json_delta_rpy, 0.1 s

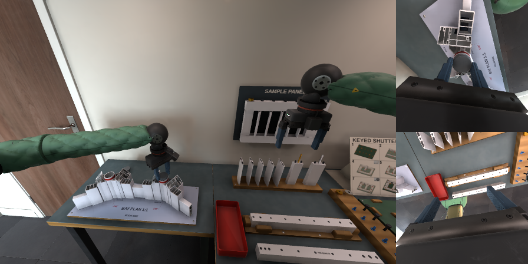R 596 -301 373, 0 0 -100, 0 -100 0, 110. L 635 202 166, 0 0 -100, -77 64 0, 42. Base. Camera 153 6 640, 89 6 -46, 7 -100 0

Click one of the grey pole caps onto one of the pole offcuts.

{"left": {"position": {"x": -0.4, "y": 0.2, "z": -3.2}, "grip": 0.29}}
